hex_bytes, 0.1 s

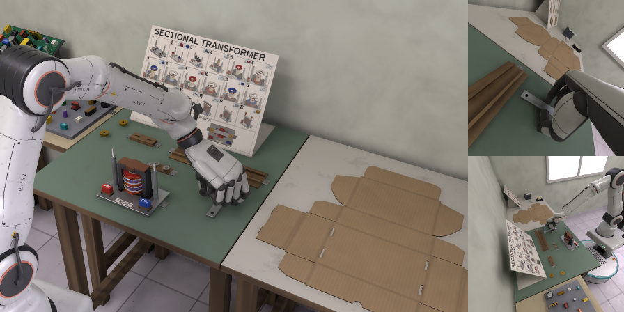R 17 901 1040, 2 100 -1, 91 -2 -42, 5, tips 25 47 154, 26 84 156, 9 61 98, -14 57 87, -30 57 78. Base. Camera 899, 3 58 81, 100 -5 0

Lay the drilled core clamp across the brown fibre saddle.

8018097F0800800800FFF80180D8038008008008008057E38018017EC7FD8067EF800800800
